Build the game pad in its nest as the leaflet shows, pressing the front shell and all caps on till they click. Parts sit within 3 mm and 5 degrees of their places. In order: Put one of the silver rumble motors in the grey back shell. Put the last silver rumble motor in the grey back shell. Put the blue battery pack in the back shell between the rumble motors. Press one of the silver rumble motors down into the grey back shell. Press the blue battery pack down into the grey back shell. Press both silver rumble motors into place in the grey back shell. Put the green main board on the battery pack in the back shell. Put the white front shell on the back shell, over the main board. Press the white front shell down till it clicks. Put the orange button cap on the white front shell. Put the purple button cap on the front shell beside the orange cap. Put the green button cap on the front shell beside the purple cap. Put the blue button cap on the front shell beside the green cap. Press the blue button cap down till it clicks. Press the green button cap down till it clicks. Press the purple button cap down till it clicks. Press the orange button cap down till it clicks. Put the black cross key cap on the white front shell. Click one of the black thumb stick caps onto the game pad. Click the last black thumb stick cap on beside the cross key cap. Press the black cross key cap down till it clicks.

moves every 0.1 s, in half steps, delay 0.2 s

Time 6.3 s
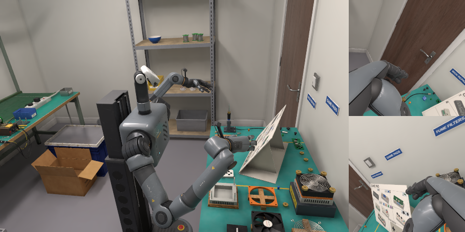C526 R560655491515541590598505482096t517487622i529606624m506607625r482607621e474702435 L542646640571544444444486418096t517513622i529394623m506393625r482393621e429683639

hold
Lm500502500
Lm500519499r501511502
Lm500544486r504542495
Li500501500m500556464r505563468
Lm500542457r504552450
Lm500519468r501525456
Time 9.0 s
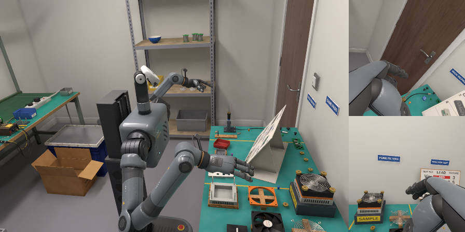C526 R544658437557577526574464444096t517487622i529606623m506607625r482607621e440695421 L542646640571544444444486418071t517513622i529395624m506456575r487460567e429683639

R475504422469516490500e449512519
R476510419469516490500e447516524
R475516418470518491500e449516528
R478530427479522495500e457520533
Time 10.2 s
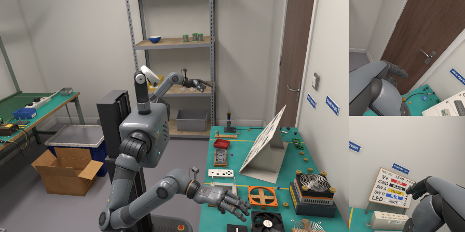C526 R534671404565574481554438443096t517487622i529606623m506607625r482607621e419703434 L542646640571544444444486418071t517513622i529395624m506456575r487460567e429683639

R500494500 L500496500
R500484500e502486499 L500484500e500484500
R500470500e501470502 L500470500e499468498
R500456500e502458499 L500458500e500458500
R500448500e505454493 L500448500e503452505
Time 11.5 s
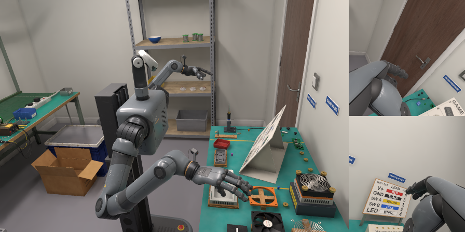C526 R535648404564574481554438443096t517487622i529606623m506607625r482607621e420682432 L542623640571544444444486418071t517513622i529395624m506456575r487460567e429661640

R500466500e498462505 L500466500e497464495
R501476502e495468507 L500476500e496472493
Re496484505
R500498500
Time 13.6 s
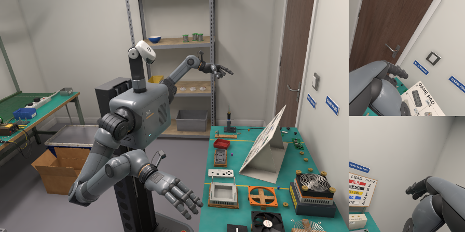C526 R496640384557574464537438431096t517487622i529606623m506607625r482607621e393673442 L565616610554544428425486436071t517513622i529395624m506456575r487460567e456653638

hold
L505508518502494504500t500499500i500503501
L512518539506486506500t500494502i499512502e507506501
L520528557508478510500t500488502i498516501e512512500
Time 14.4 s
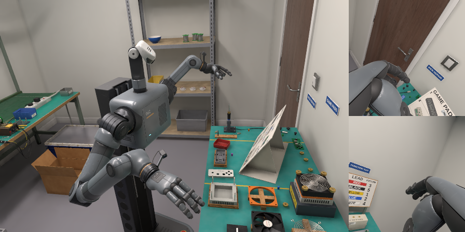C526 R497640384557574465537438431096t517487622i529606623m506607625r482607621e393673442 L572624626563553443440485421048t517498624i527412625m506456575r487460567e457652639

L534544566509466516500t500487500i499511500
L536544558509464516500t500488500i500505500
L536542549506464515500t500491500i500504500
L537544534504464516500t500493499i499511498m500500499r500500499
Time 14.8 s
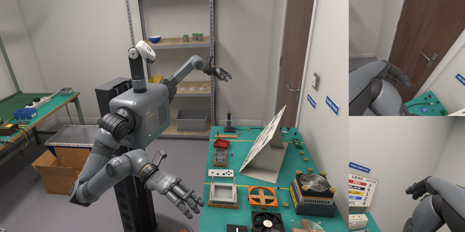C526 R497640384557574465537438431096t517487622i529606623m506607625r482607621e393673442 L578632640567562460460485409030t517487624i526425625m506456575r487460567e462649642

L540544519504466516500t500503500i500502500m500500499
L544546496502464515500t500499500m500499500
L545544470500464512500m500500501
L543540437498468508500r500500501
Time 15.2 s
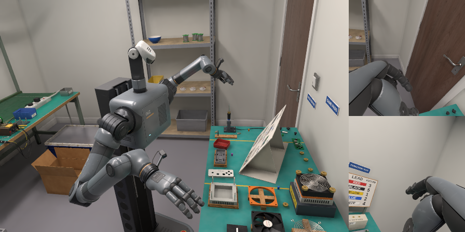C526 R497640384557574464537438431096t517487622i529606623m506607625r482607621e393673442 L586642647568571479487484402022t517482623i526431624m506456574r487459566e472642647

L538536411497470506500e592458506
L525540400497468506500e597450502
L508544402495468507500e591440495
L485552419491466509500e575436491
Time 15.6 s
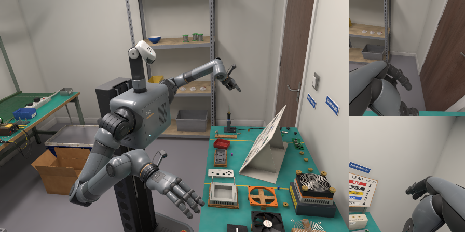C526 R497640384557574464537438431096t517487622i529606623m506607625r482607621e393673442 L595652630566575496515482403021t517480623i526428625m506456575r487460567e492633648

L464556440490466510500e552436492
R499500503 L440562465488466511500e522460495
L422564486487468514500e496494500
L412564503486470512500
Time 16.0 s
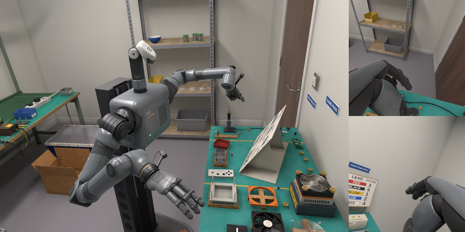C526 R497641384557574464537438431096t517487622i529606623m506607625r482607621e393674442 L590663617561579507537480409021t517480623i526428625m506456575r487460567e503621646

L412566514486472512500
L418568520488472511500
R499500498 L424572524491472512500
L435582527494472510500
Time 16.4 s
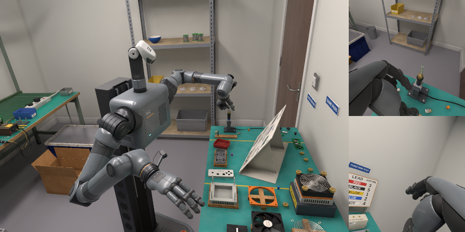C526 R497640384557574465537438431096t517487622i529606623m506607625r482607621e393673442 L572677619552584513558476422021t517480623i526428625m506456575r487459567e495627649

L447590532499472510500
L463596536503472510500e502510499
L477598538505474509500e525502495
L493590533507478508500e539504492
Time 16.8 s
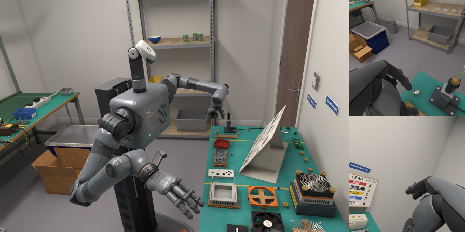C526 R497641384557574465537438431096t517487622i529606623m506607625r482607621e393673442 L558698627542588522576480438021t517480623i526428625m506456575r487459567e490631649

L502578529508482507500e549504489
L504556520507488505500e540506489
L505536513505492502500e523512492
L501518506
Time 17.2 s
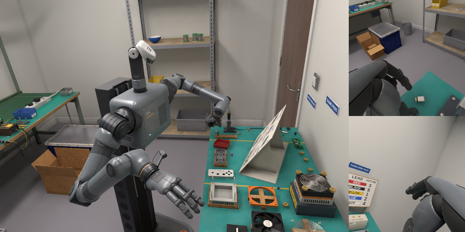C526 R497641384557574464537438431096t517487622i529606623m506607625r482607621e393673442 L557714633534588532584486448021t517480623i526428625m506456575r487459567e499633647

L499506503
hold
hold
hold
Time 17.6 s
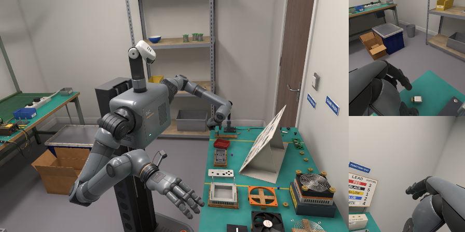C526 R497641384557574464537438431096t517487622i529606623m506607625r482607621e393673442 L557717635533588534586487450021t517480623i526428625m506456575r487459567e500634646

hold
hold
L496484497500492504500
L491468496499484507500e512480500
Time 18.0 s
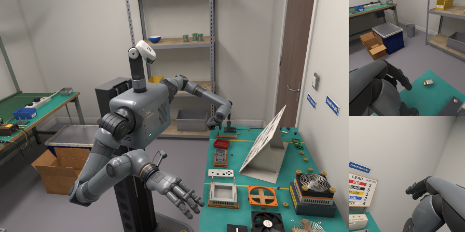C526 R497641384557574464537438431096t517487622i529606623m506607625r482607621e393673442 L557717634533588534586487450021t517480623i526428625m506456575r487459567e500634646

L488454495499478510500e521460500
L484446495498472513500e524450498
L481444499498466513500e521446497
Re500500500 L480448502495464512500e516446496
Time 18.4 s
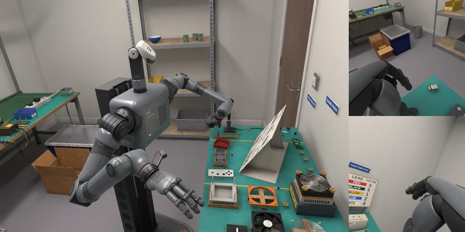C526 R497640384557574464537438431096t517487622i529606623m506607625r482607621e393673442 L555710634524590537592492461021t517480623i526428625m506456575r487459567e503627646

L483454507494464510500e505460497
L484460509496464509500e490484503
L483468511495462507500e489498504
L484474516494462506500e484490504
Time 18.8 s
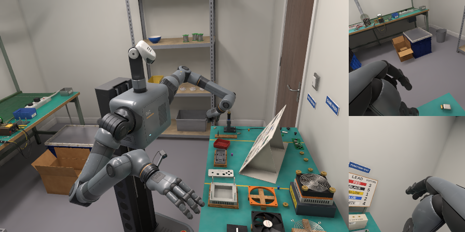C526 R497641384557574465537438431096t517487622i529606623m506607625r482607621e393674442 L550699634507593537599498486021t517480623i526428625m506456575r487459567e504619646

L484482520495462503500e482490505
L487486521496462500500
L487490523496462500500
L487496526496462497500
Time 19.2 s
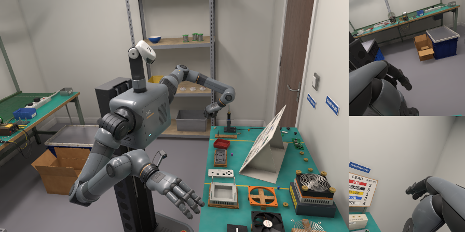C526 R497641384557574464537438431096t517487622i529606623m506607625r482607621e393674442 L547694637494594533599501514021t517480623i526428625m506456575r487459567e500618647

L488500527496464497500
L488504527498464496500
L490506528498462496500
L490508528499462494500
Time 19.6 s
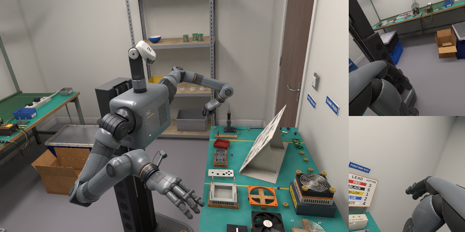C526 R497640384557574464537438431096t517487622i529606623m506607625r482607621e393674442 L544693643486595527590500544021t517480623i526428625m506456575r487459567e494622649

L492508527499464494500
L491510525500464496500
L495510523502462495500
L496510523502462495500
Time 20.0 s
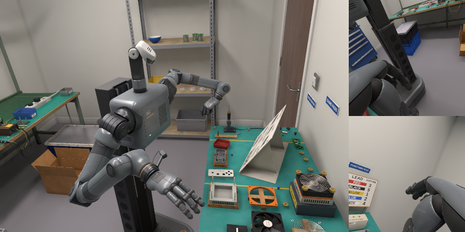C526 R497640384557574465537438431096t517487622i529606623m506607625r482607621e393674442 L542695649483596521574498567021t517480623i526428625m506456575r487459567e489625650

L497512520503462496500
L496512518503464496500
L498512517503464496500
L500512516503462496500
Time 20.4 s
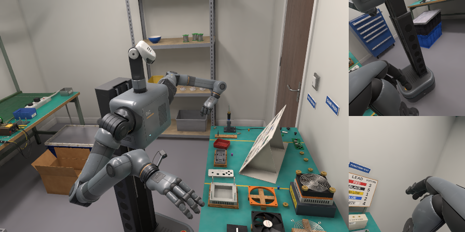C526 R497640384557574465537438431096t517487622i529606623m506607625r482607621e393674442 L541697653481596518555495584021t517480623i526428625m506456575r487459567e485629650

L502512515504462495500
L502512512505462497500
L502512512504464498500
L504514511504464498500e483530494
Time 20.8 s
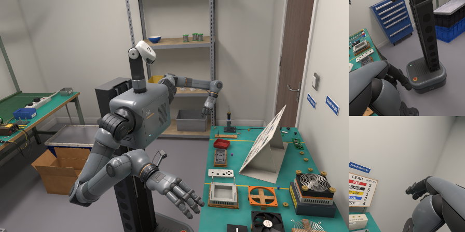C526 R497640384557574465537438431096t517487622i529606623m506607625r482607621e393674442 L541700656478597514526491596021t517480623i526428625m506456575r487459567e482632650

L506514511505462497500
L505514509504462500500
L507514508504462500500
L508514507504462500500
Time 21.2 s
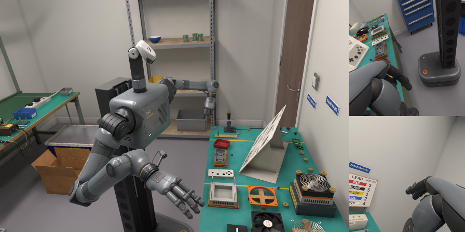C526 R497640384557574464537438431096t517487622i529606623m506607625r482607621e393673442 L542702658476596511501489599021t517480623i526428625m506456575r487459567e479637649

L507514505504464500500
L507514505504464500500
L509516504505462502500
L512516505504462503500
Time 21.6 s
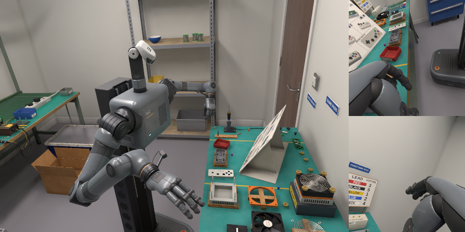C526 R497641384557574465537438431096t517487622i529606623m506607625r482607621e393673442 L544706660473596507471485594021t517480623i526428625m506456575r487459567e476639648

L511516503504462503500
L511516503503464501500
L513516502501464502500
L514516501500462504500
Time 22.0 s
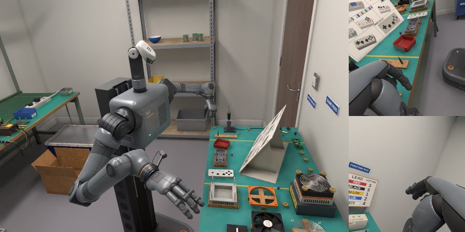C526 R497641384557574464537438431096t517487622i529606623m506607625r482607621e393673442 L546709660470595502449482584021t517480623i526428625m506456575r487459567e474641647

L516518500498462505500e496520493
L516518500497462504500
L516518500495464503500
L520516498493464504500
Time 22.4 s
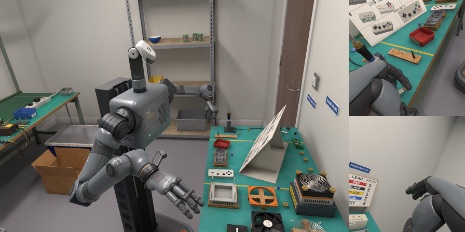C526 R497641384557574465537438431096t517487622i529606623m506607625r482607621e393674442 L549713660468594492428481567021t517480623i526428625m506456575r487459567e473645646

L522518495489464504500
L524518494486466503500
L523518492485472502500
L522516490484478500500
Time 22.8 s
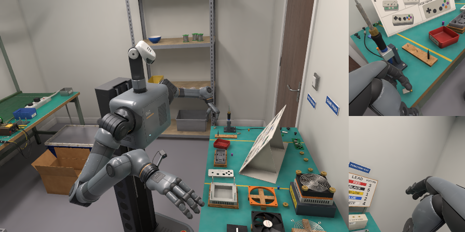C526 R497640384557574464537438431096t517487622i529606623m506607625r482607621e393674442 L553716659469592477413482546021t517480623i526428625m506456575r487459567e475649644

L518512492486484499500
L512506493490490499500
L505502497495496498500
L500502500
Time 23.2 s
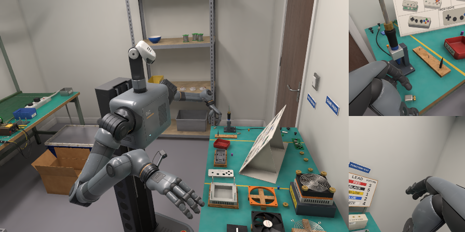C526 R497640384557574464537438431096t517487622i529606623m506607625r482607621e393674442 L558719657473588462407487534021t517480623i526428625m506456575r487459567e477653643

hold
hold
L506512499
L512524498500498500500
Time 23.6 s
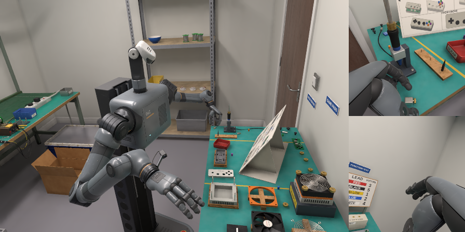C526 R497640384557574464537438431096t517487622i529606623m506607625r482607621e393674442 L558719657474588461407487534021t517480623i526428625m506456575r487459567e478654642

L513528499
L507526501
L502522499
L500516500
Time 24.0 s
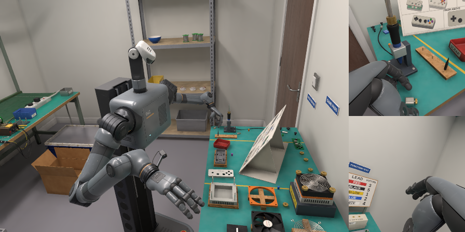C526 R497641384557574465537438431096t517487622i529606623m506607625r482607621e393674442 L560724657474588460406487533021t517480623i526428625m506456575r487459567e481656641

hold
L496514502
Li500497501
hold
